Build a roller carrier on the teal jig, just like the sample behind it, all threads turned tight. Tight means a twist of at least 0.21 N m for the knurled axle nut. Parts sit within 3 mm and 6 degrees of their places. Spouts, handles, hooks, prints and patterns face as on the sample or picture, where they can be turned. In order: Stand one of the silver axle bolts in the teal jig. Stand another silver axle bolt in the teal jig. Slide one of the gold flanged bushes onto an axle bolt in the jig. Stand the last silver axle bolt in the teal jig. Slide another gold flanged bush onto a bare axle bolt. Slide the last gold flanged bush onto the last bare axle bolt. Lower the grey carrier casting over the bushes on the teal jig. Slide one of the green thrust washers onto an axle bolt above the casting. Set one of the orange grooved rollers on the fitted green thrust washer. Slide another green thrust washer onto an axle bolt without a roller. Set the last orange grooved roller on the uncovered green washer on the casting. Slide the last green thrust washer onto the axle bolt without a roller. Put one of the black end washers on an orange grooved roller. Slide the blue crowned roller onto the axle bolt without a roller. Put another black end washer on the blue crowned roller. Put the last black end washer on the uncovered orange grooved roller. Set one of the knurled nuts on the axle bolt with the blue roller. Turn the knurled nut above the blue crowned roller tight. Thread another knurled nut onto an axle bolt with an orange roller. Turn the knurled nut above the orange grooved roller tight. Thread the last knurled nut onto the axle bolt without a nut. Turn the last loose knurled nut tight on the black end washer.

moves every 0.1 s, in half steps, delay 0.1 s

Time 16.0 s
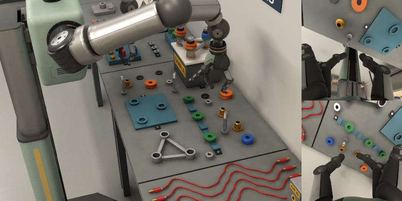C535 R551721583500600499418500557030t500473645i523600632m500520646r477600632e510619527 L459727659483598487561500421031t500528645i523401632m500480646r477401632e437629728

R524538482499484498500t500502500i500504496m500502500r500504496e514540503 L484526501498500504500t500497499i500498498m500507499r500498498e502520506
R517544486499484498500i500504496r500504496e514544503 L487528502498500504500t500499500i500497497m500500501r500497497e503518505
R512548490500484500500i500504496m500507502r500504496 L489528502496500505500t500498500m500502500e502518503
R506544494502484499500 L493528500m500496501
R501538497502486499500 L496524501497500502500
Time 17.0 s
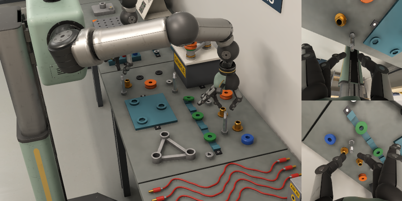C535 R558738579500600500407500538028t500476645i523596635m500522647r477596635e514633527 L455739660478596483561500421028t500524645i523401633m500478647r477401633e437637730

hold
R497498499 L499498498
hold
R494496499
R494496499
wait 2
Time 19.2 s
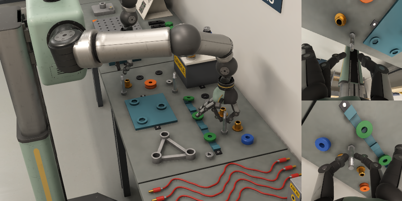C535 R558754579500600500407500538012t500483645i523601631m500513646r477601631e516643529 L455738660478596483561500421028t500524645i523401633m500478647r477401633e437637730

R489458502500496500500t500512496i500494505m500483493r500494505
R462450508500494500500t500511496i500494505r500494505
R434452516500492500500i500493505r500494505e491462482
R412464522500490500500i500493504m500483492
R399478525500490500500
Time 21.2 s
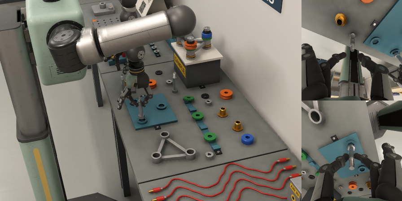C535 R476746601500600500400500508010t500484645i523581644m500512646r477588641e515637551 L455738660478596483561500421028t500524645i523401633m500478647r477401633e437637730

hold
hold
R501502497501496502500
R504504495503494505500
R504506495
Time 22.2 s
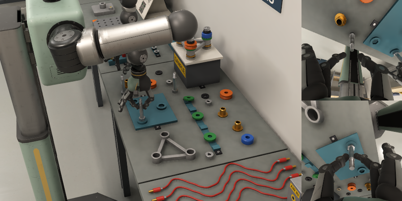C535 R476749601497600501400497505010t500484645i523581644m500512646r477588641e516640548 L455738660478596483561500421028t500524645i523401633m500478647r477401633e437637730

hold
hold
hold
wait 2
R499498496
hold
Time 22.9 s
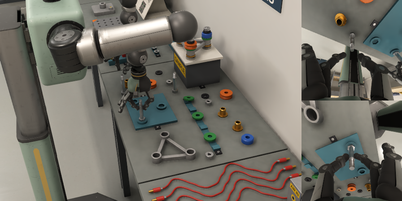C535 R476750601497600501400497505010t500484645i523581644m500512646r477588641e516641548 L455738660478596483561500421028t500524645i523401633m500478647r477401633e437637730

hold
hold
R499502498 L496510498
R499506498t500508497i500499500m500487495r500501499 L496524498
R499506498t500503499m500496498r500501500 L498542497
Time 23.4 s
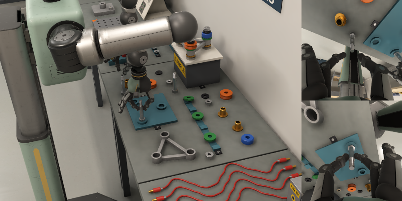C535 R476750600497600501400497505010t500484645i523580644m500512646r477588641e516641548 L455740660478596483561500421028t500524645i523401633m500478647r477401633e437638730

R499504498t500499500i500501500m500501500 L501552497m500502500
Ri500501500r500501499 L499550498t500496501m500505500
Rt500499500 L499540498m500505500
Rt500499500m500501500r500499501 L498526497t500495500m500505500
R498498497t500497500m500503500r500498502 L498514497t500494500m500506500
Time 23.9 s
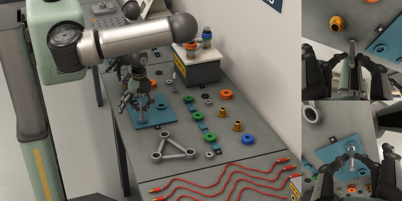C535 R477751601497600501400497505014t500483645i523581644m500514647r477587641e516642548 L455753660478596483561500421021t500521645i523401633m500482647r477401633e441645729

R498496497t500492500i500507496m500508500r500505497 L499506498t500494500m500505500
R499492498i500512493r500509494 Lt500495500m500506500
R499476498t500496500i500516489m500505500r500511492 Lt500499499m500502499
R498460497500498500500t500499500i500514490m500501500r500508493 Lt500495498i500497497m500509496r500497497
R498440497500496500500t500497500m500503500r500507494e492450488 L499496498t500490496i500501500m500515493r500501500
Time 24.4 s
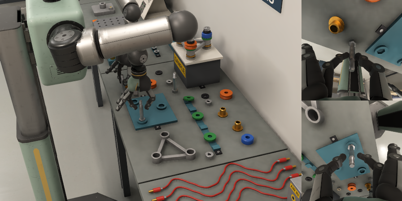C535 R476748601497600502400497505028t500476645i523594636m500522647r477595636e516640548 L455754660478596483561500421013t500517645i523401633m500486647r477401633e441647729

R502430499500494500500t500496500i500506495m500505500r500507494 L498490497t500488495i500504503m500518492r500504503
R520440501500482500500t500496500i500503497m500504500 L498476497500502500500i500505504r500505504
R544458502500470500500r500504496 L498464494500504500500t500488495i500504503r500504503
R570478505500466500500i500503497r500502498 L507454481501508502500
R587492505499466498500 L518454465501512502500i500502501r500502501
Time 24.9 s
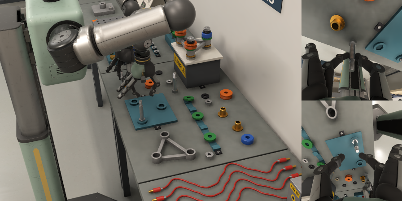C535 R483733601497600501401497488036t500472645i523599632m500526647r477601631e514628542 L455749660478596483560500420011t500516645i523409639m500488646r477409639e441645729

R591500505499466498500e498492487 L529466443500514500500
R593504507501464497500r500501499e497490495 L539482424500514500500i500502501m500518492r500502501
R591506508501464497500 L540496419500514500500i500504502r500504502
R590508506501464497500 L538504423500514500500i500505503r500505503
R588508507501464497500 L525512443500514500500
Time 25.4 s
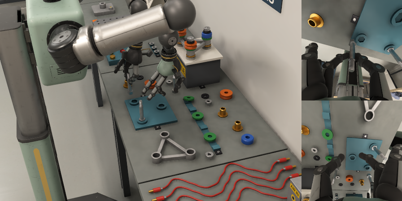C535 R509734604498600500410498456036t500472645i523600632m500526647r477602629e513626539 L465743643475596487548500413010t500516645i523413641m500488646r477413641e458640716

R588510507499464498500 L513518468500512500500i500504502r500504502
R588512510499464498500 L504514488499506498500
R589514512501464497500 L499506498499502498500
R586516511501466497500e501510538 Li500503501r500503501
R588518507501466497500i500504496
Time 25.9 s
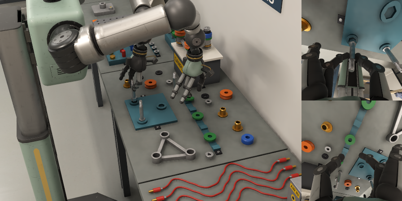C535 R534738607498600499430498429036t500472645i523600632m500526647r477603629e514628544 L468747637475596489542500409010t500516645i523418644m500488646r477418644e467643707

R585522506502464499500e505536540 L499498498
R584530505502464499500e507560541 Li500502501r500502501
R578542506501464497500e504564543
R565550505501464497500e502572544
R538550504501464497500e500568533
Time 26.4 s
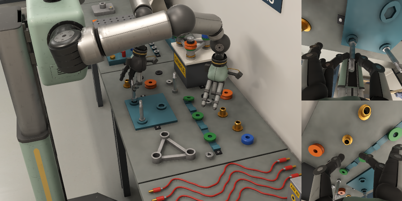C535 R557748609499600500457499410036t500472645i523600632m500526647r477603629e515638555 L468747636475596489542500409010t500516645i523422645m500488646r477422645e467643707

R516546499501468497500e500550522
R503528498501480497500e499530513
R499508498
hold
hold
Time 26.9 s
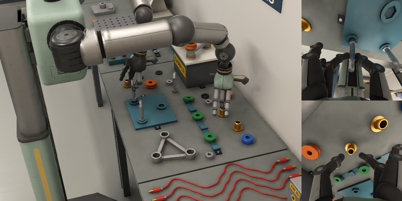C535 R561756609500600500475500403036t500472645i523600632m500526647r477603629e515649560 L468747637475596489542500409010t500516645i523422645m500488646r477422645e467643707

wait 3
L498498501
hold
hold
L499498498
hold
L499500498500498500500
L497504499503494501500
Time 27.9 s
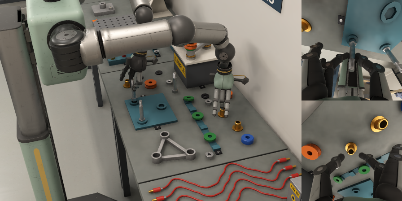C535 R561756610500600500475500403036t500472645i523600632m500526647r477603629e515649559 L468747637475596489542500409010t500516645i523422645m500488646r477422645e467643707

L497506499506494501500
L497506499503496501500
L499504498
L499504498
L497506499
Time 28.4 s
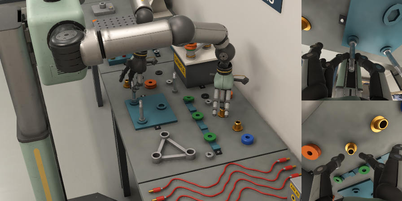C535 R561756609500600500475500403036t500472645i523600632m500526647r477603629e515649560 L468749637475596489546502411010t500516645i523422645m500488646r477422645e468644707

L497506499
hold
hold
hold
R497514499 L498500497
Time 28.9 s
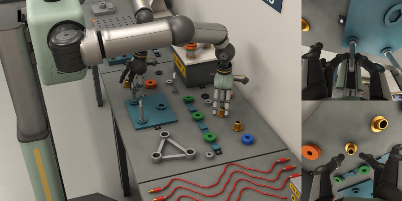C535 R561756610500600500475500403036t500472645i523600632m500526647r477603629e515649559 L468750637474596489546502411010t500516645i523422645m500488646r477422645e468645707

R498528501t500502500i500503498m500498500 L499506498t500491497m500513495
R498538501t500505500m500495500 L497506499t500497499m500505498
R499538498m500495500 L497502499t500501500m500499500
R496526498t500505500m500495500e497536509
R496512498t500505500m500495500 Lt500501500
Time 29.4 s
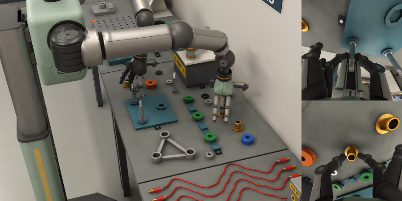C535 R561764610500600500475500403028t500476645i523602630m500522647r477603629e514655562 L468751637475596489546502411013t500517645i523422645m500486647r477422645e468646706

Rt500505500m500495500 Lt500501500m500499500
R499498498t500499500m500495500 L499498498t500503500m500497500
Rt500502500m500497499 L499496498t500507500i500492496m500492500r500492496
Rt500506498i500497503m500490496r500497503 L499492498t500507500i500486492r500486492
R497494499t500512496i500494505m500485494r500494505 L497476499501494497500t500504500i500483490m500495500r500483490
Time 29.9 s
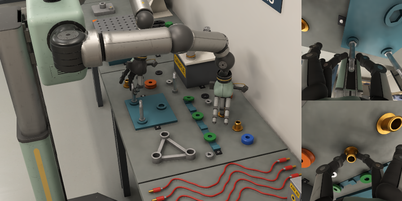C535 R561765610500600500475500403022t500478645i523602629m500518647r477603629e514657562 L468751637475596489546502411022t500521645i523418643m500481647r477418643e468646706

R496488498t500513495i500494505m500483493r500494505 L501458502502486496500t500501500i500487491r500487491
R496470498500502500500i500494505m500483493r500494505 L515442509505476492500i500489492r500489492
R494450499500504500500i500494505r500494505 L534432516506470491500i500492494r500492494e475452521
R486424497500508500500t500511496i500493505m500482493r500493505 L555442526506468491500e477454515
R474404493500510500500i500494504r500493505 L573460536506466491500i500498498r500498498
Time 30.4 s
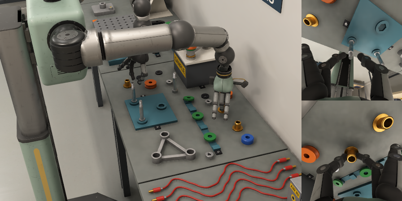C535 R560758610500600500473500404019t500480644i523594636m500517646r477594636e514653560 L473738640483598489562502421028t500524645i523399630m500478647r477399630e463638710

R452404493500510500500 L582476537506464491500
R431418493500510500500i500495503r500495503 L584486538507466493500i500498498r500498498
R414438489501510502500e499452448 L586492540509468492500i500497497r500497497
R401452488501512502500i500495503e498464453 L586498540509466492500
R394464488499512503500i500496502r500497501e498476456 L584504538510466493500
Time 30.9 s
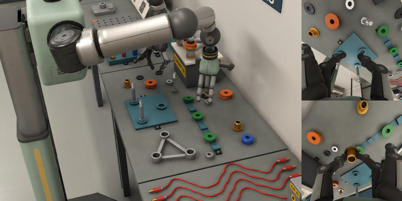C535 R544736608501600500463501407019t500480644i523586641m500517646r477586642e516637546 L497733651493599491584501446028t500524645i523400631m500478647r477400631e461633712

R391474487498510501500e496478469 L579510537510466493500
R390482488500510500500i500497501r500497502e496480479 L559518528512466492500
R388486489501512502500i500497501r500495502e496484486 L534522516510468493500
R390488488499512503500e493474497 L512516504507480496500
R390490488499510503500i500496502r500498501e493474507 L503508501
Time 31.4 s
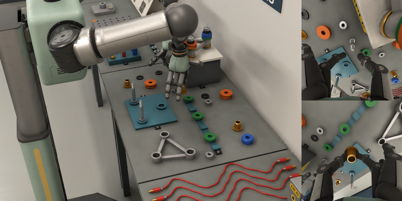C535 R515731605501600501453501412019t500480644i523581644m500517646r477580644e515630536 L513738659499600499596501473028t500524645i523400631m500478647r477400631e465635707

R391494490498510501500i500497501r500498501e498488511
R388498489501510502500e498498518
R391502490501512502500e501504523
R399506487498512501500
R422514491498510501500
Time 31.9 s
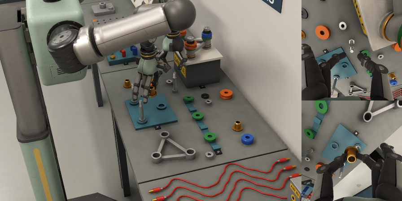C535 R485730602501600500444501417019t500480644i523577645m500517646r477578645e514627540 L513738659500600500597500475028t500524645i523400631m500478647r477400631e466636707

R449520495501510502500
R475516498
hold
hold
R499500498
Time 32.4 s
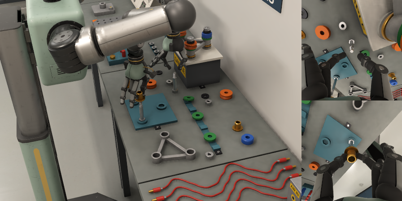C535 R476734601500600500440500420019t500480644i523577645m500517646r477578645e514630547 L513738659500600500597500474028t500524645i523400631m500478647r477400631e466636707

hold
R499498498
hold
hold
R498502501497500499500 L497512499
R499508503496500501500 L497526502
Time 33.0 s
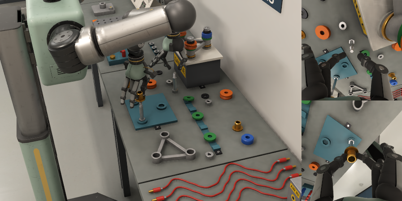C535 R476734601500600500440500420019t500480644i523577645m500517646r477578645e514630546 L513739659500600500597500474028t500524645i523400631m500478647r477400631e466636707

R499510503 L497542502
R497510499 L498552501t500498500i500498498m500502500r500498498
R498514497 L499550498t500495500m500505500
R499516498 L499540498t500495500m500505500
R497520499 L499526498t500495500m500505500
